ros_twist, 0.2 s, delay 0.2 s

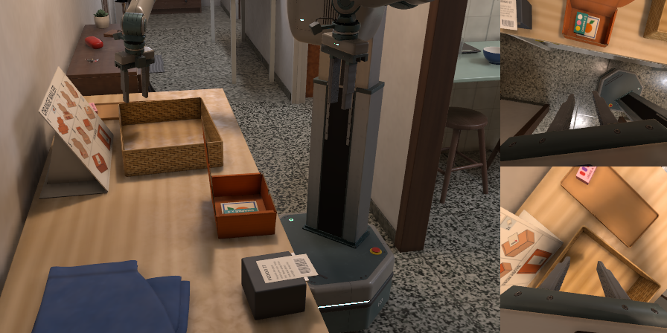R 447 -543 142, -3 -13 -99, -98 20 0, 66. L 471 252 301, 0 0 -100, -43 -90 0, 44. Base. Camera 1695 837 788, -73 -52 -45, -58 81 0

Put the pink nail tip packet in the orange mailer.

right_twist: {linear: {x: -0.032, y: -0.236, z: -0.010}, angular: {x: -0.01, y: 0.01, z: -0.26}}
right_gripper: {position: 0.066}
left_twist: {linear: {x: 0.000, y: 0.000, z: 0.000}, angular: {x: 0.00, y: 0.00, z: 0.00}}
left_gripper: {position: 0.044}
cmd_vel: {linear: {x: 0.000, y: 0.000}, angular: {z: 0.00}}
